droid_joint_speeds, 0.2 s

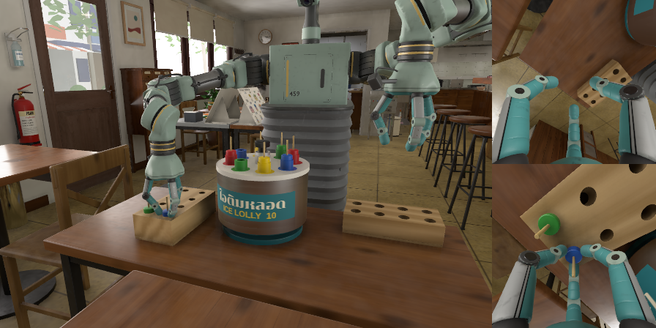R joints 76 40 -86 72 -129 97 73, 582 -302 805, 0 0 -100, -36 93 0, 25, tips 0 -21 147, 18 10 147, -18 10 147. L joints 111 34 -113 78 -102 100 -104, 579 240 1008, 0 0 -100, -39 -92 0, 56, tips 0 36 147, 31 -18 147, -31 -18 147. Torso joints 341. Base. Camera 1276 108 1129, -93 -26 -25, -27 96 -1

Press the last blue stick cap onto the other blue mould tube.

[0.00, 0.00, 0.00, -0.01, 0.00, 0.00, 0.00, 0.95, 0.000, 0.014, -0.019, -0.028, -0.014, -0.026, 0.028, -0.015, -0.027, 0.00, 0.00, 0.00, -0.01, 0.00, 0.00, 0.00, 0.60, 0.000, 0.000, 0.000, 0.000, 0.000, 0.000, 0.000, 0.000, 0.000, 0.000, 0.000, 0.000, 0.00]
